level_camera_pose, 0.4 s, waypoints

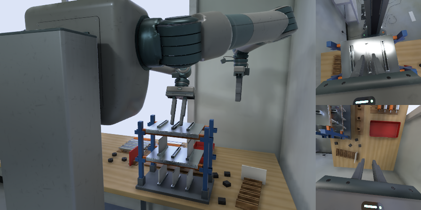R 417 153 1097, -1 100 -1, 43 1 90, 29. L 83 236 929, -16 90 -40, -94 -1 35, 30. Base. Camera 1342, 0 17 99, 100 0 0
R604538524499600499543501590029 L521559482484590460406499535030 B500500500

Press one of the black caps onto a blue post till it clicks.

R604540524499600499540501592044 L521558482
